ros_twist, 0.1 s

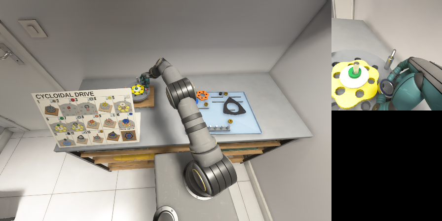R 620 232 75, -26 33 -91, 86 50 -6, 17, tips 14 18 90, 14 59 91, 5 37 57. Base. Head -6 57. Camera 10 152 691, 55 -6 -83, -10 -99 0

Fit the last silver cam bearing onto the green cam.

twist: {linear: {x: 0.000, y: 0.000, z: 0.010}, angular: {x: 0.00, y: 0.00, z: 0.00}}
gripper: {position: 0.014}
thumb: {thumb_x: 0.000, thumb_y: 0.000, thumb_z: 0.000}
index: {index_x: 0.000, index_y: 0.000, index_z: 0.000}
middle: {middle_x: 0.000, middle_y: 0.000, middle_z: 0.000}
cmd_vel: {linear: {x: 0.000, y: 0.000}, angular: {z: 0.00}}
head: {pan: 0.00, tilt: 0.00}
